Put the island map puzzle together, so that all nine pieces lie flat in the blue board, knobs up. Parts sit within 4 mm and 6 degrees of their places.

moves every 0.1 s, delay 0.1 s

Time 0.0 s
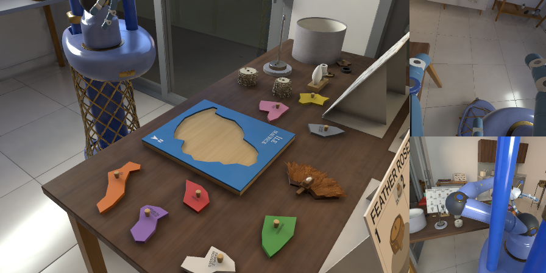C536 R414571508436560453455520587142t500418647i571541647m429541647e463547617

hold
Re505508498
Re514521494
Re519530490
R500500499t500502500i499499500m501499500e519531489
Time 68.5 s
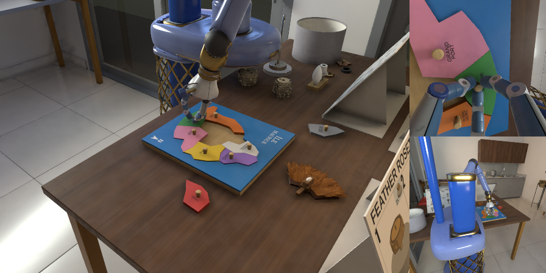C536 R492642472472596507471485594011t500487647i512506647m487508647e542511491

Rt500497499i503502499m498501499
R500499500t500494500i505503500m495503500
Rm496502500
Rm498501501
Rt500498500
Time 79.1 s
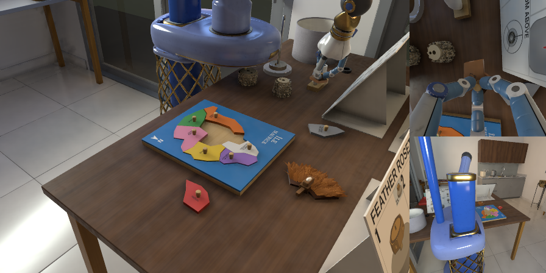C536 R589616491492594532526533409008t500488646i510506646m490506646e548499504

R459500464498492500500e481502492
R458500466498492500500
R458500467499492500500
R456500467499492500500
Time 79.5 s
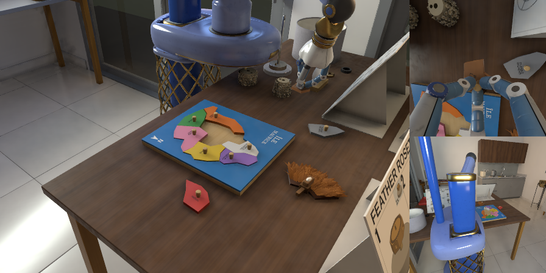C536 R571616475489595530537532412007t500488646i510506646m490506646e539500500

R455500468498492500500
R454500470498492500500
R454503471499492500500
R454507472499492500500
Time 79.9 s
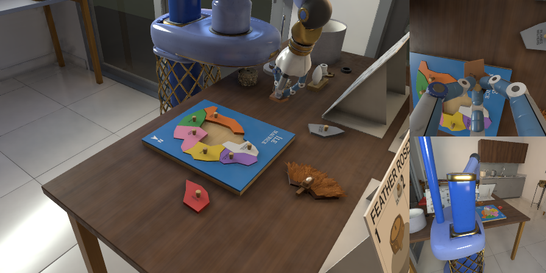C536 R552616462487595527547530417007t500488646i510506646m490506646e531501497

R455514474498493500500e479513488
R457520477498494500500
R466526483499495500500
R476529488499496500500
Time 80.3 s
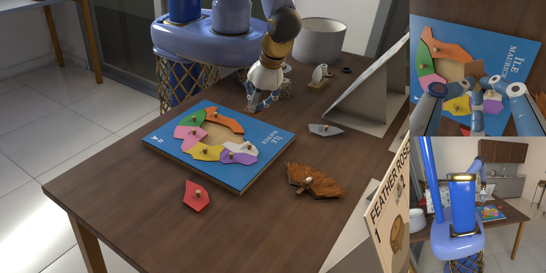C536 R532622451485596525556529422007t500488646i510506646m490505646e522507492

R486529493
R493526496499499500500
R497521498
R499516499
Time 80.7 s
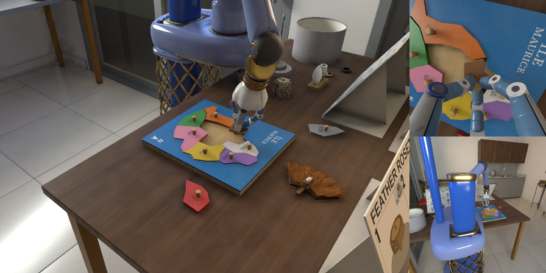C536 R525634447484596524559529424007t500488646i510506646m490505646e519515486

R500508500
hold
hold
hold
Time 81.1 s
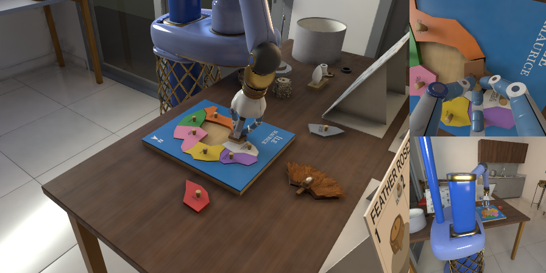C536 R525638447484596523559528424007t500488646i510506646m490505646e519518484

hold
R501502500500500501500
R501503500501499502500
R501504500501499502500t500510495i485492491m515493491
R501504500500500501500
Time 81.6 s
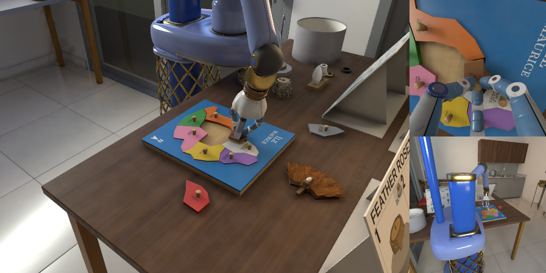C536 R525639447482595524559530425007t500488646i510506646m490505646e520518484

R500503500
R500503500
R500504500
R500505500
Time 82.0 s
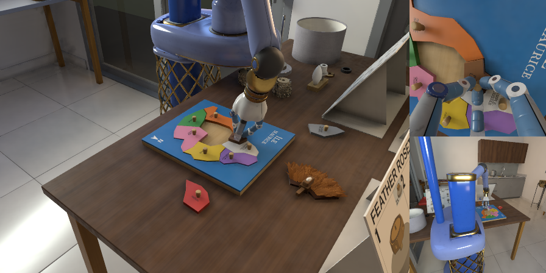C536 R525641447481595524559530425007t500488646i510506646m490506646e521520483

R500504500
R501503499
R501502499500499500500
R501502500
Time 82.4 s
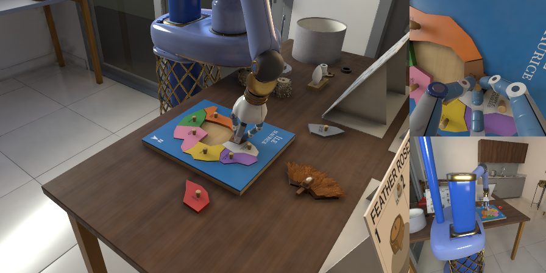C536 R525643446481595524559530425007t500488646i510506646m490506646e521521482

hold
hold
R501500500t500508496i488495493m512495494
Rt500503499i496498498m504498498
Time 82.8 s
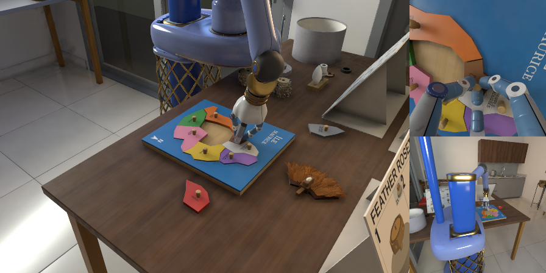C536 R525643446481595524559530425007t500488647i510505646m490505646e522521482

R501500500t500499500i501500500m499500500
R500499500t500499500i501501500m499501500
Rt500498500i502501500m499501500
Ri502501500m498501500
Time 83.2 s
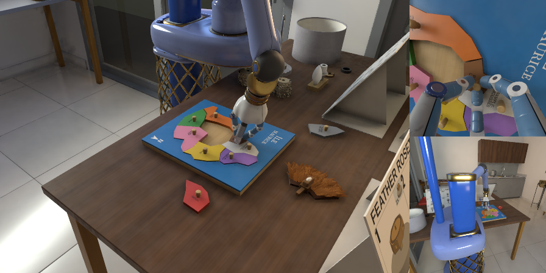C536 R525642446481595524559530425011t500486647i512506646m488506646e522521482

Rt500494500i505503500m495503500
Rt500495499m495503500
hold
Rt500499500
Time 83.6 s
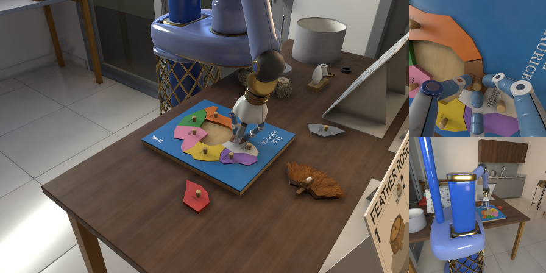C536 R525642446481595524559530425021t500481647i516508646m484508646e522521482

R500497500
R500491500m500501500
R503484501500500499500i500501500
R509479503499502498500
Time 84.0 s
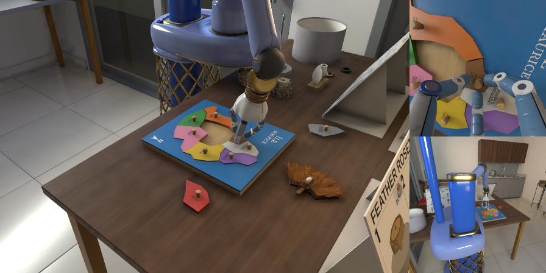C536 R525640446481595524559530425023t500480647i517509646m483509646e522520483

R520480506498504495500
R535487510497507491500
R545493513496509489500e498488508
R549497514496510488500
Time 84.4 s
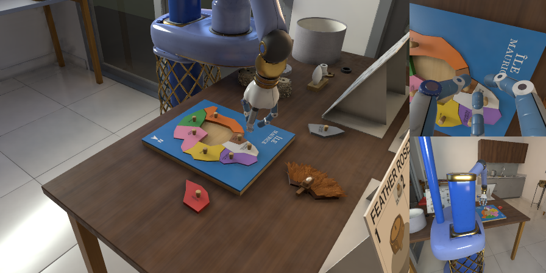C536 R537633449492598521556522420023t500480647i517510646m483510646e522513487

R549499515495510487500
R549500515495510487500
R549500515494510488500
R550500515493510488500
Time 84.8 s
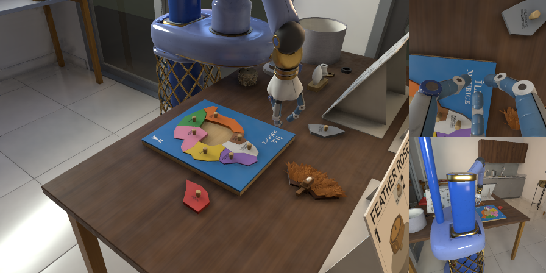C536 R559633455512598513546506411023t500480647i517510646m483510646e523509490

R550500515493510488500
R550501515493510488500
R548505514493510489500
R545512514493509489500
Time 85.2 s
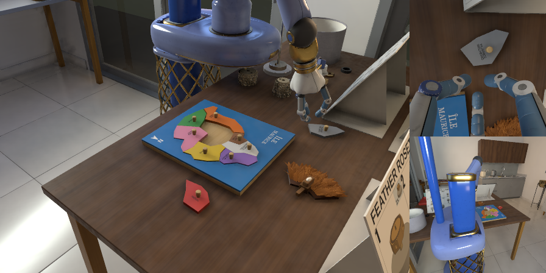C536 R580633461528596500532490406023t500480647i517510646m483510646e528506492

R535515511494507492500
R519515506496504495500
R507511503
hold
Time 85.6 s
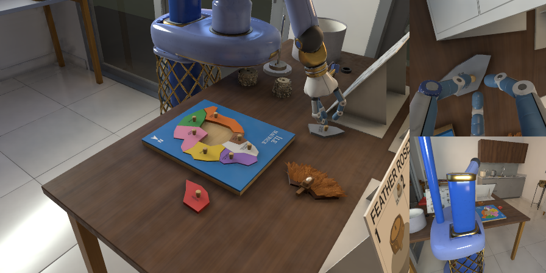C536 R593639465537593491523481404023t500480647i517510646m483510646e535509491

R500501500
hold
hold
R500504500
R500508501
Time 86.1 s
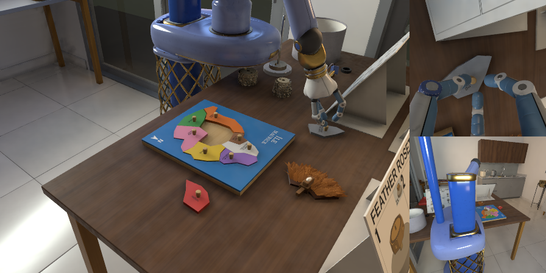C536 R593640465537592490523481405023t500480647i517510646m483510646e535510490

R500511501500501500500
R500513501t500503500i499499501m502499501
R500511500t500506500i497498501m504498501
R500508500i496498500m504498500
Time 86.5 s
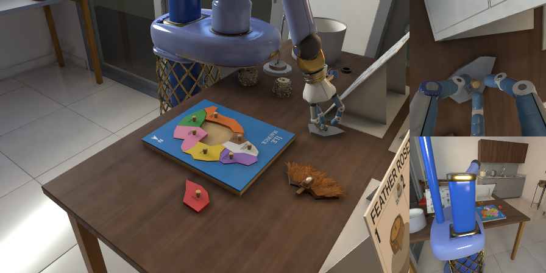C536 R593644465537592490522481404023t500481647i517510646m483510646e537514488

R500504500t500506500i495497500m505497500
R500503500t500506500i495497500m505497500
Rt500505500i495497500m505497500
Rt500501499i498499499m501498499
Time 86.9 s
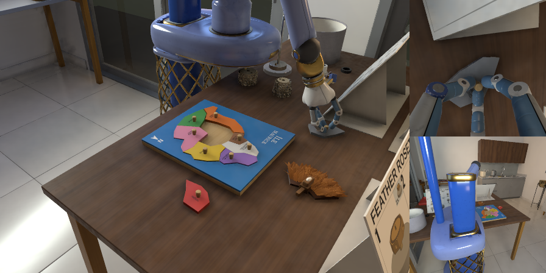C536 R593647465537592490522481404011t500488647i513507647m488508647e537516487

Rt500505497i493496495m506495495
Rt500509495i487492492m512492492
R500499500t500512494i484491490m515490491
R500494500
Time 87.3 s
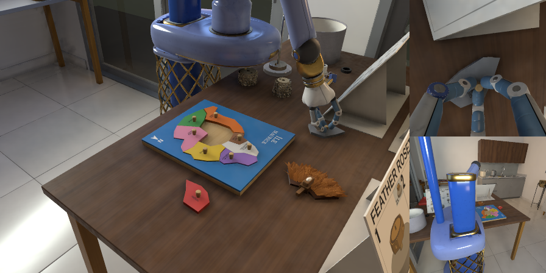C536 R593647465537592490522481404009t500489646i511507647m489507646e537516487

R500484500t500509495i488493493m512492493
R500475500t500507496i490494494m510493494
R500473501i491495495
R500477500t500508496
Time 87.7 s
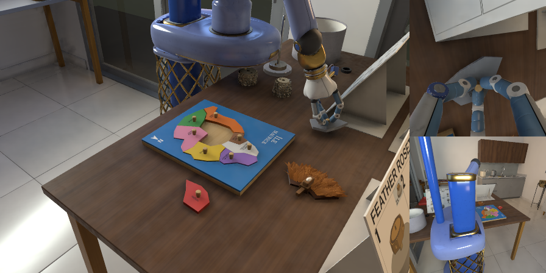C536 R593639465537592490522481404008t500489646i511506646m489507646e536511490

R500486500
hold
hold
hold
R492496500
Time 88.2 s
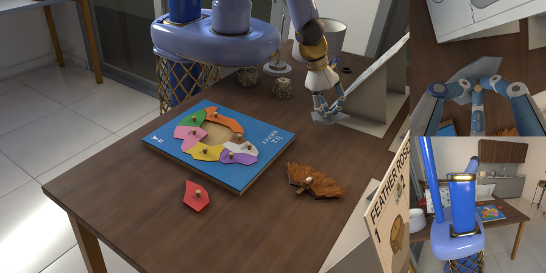C536 R593634465537592490522481404008t500489646i511506646m489507646e534506493

R481493499500502501500
R465494498500504502500
R453498498500505502500
R446500498500506503500
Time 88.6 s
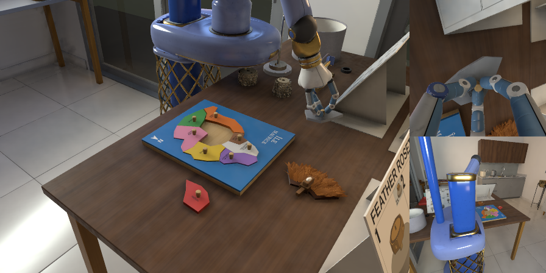C536 R585632465535593489520481404008t500489646i511506646m489507646e529503495

R446500498501506503500
R447500498501505503500t500509496i490495495m511493494
R446500497501506503500t500510495i489494494m513492493
R446500498501506503500t500508496i491495495m510493494
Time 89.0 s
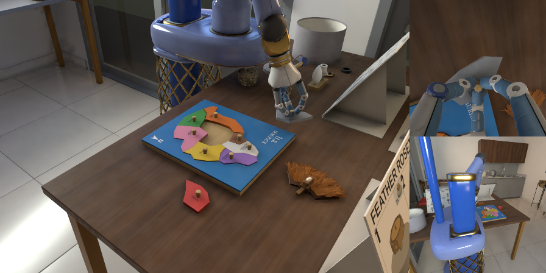C536 R564632464532594487513482402008t500489646i511506646m489506646e515501498

R447500498501506503500
R446500498501506503500
R446500498501506503500t500509496i490495495m511493494
R446499498501506503500t500508496i491495495m510493494
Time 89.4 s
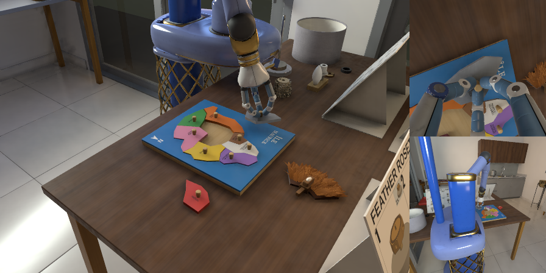C536 R538632463526595485504483401008t500489646i511506646m489506647e502500503

R447500497501506503500
R449505498501505503500
R454510498500505503500
R471513499
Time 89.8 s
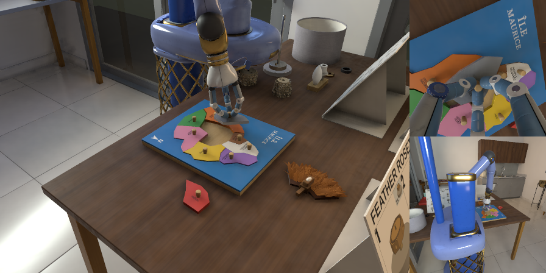C536 R516633462522596484496485401008t500489646i511506646m489506647e490500508

R488513500t500509495i490495495m511493493
R498508500t500510495i489494494m513492492
Rt500508496i491495496m510493494
R500500500500501501500i491495495
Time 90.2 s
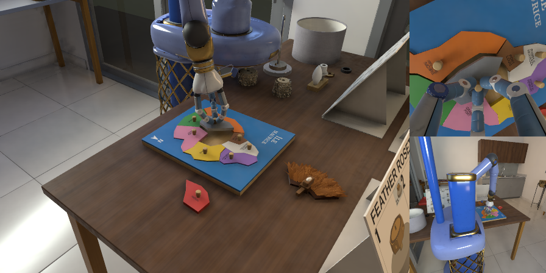C536 R508638462520597484494485401008t500489646i511506646m489506646e486504507

hold
hold
R501501501501499499500
R501503501501498498500
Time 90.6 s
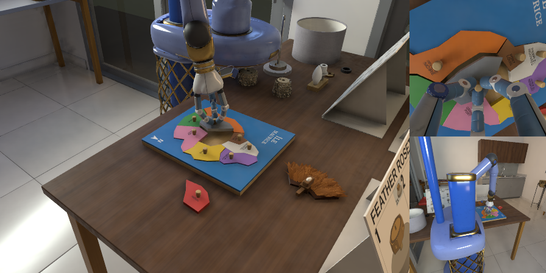C536 R508638462519597484493485401008t500489646i511506646m489506646e487504506

R501504501
R500504501
R500504501
R500504500
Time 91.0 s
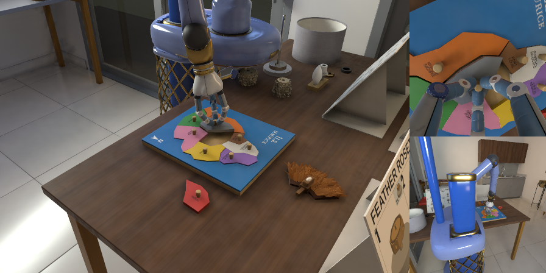C536 R508640463521597485495486401008t500489646i511506646m489506646e485506506

R500504500
R500504500
R500504500
R500503501
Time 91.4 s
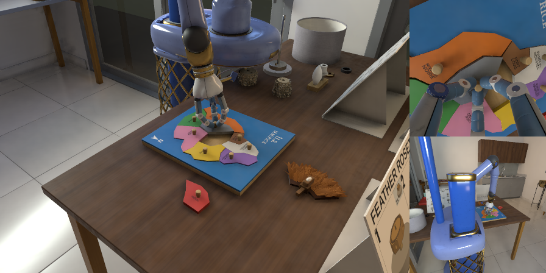C536 R508642463521597485495486401008t500489646i511506646m489506646e485507505

R499502502500499500500
R499502502
hold
Rt500509495i490495495m511493493
